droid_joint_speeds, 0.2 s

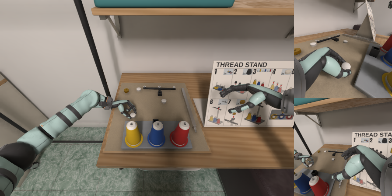R joints 24 53 25 130 109 -96 90, 459 -258 1005, 8 76 -64, 99 -11 0, 60, tips 13 3 105, 18 75 105, 3 76 105. L joints 57 42 -39 76 127 -66 16, 563 74 799, -46 -61 -64, -80 60 0, 14, tips 13 -21 105, 12 -59 106, 5 -37 62. Torso joints 159. Base. Head 0 31. Camera 208 -1 1273, 71 0 -71, 0 -100 0

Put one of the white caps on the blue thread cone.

[0.00, 0.00, 0.01, 0.00, 0.00, 0.00, 0.00, 0.25, 0.000, 0.000, 0.000, 0.000, 0.000, 0.000, 0.000, 0.000, 0.000, 0.02, 0.06, 0.00, 0.10, 0.00, 0.00, 0.09, 1.00, 0.003, -0.023, -0.006, 0.006, 0.027, -0.010, 0.000, 0.000, -0.011, 0.000, 0.000, 0.000, 0.00, 0.00, 0.00]
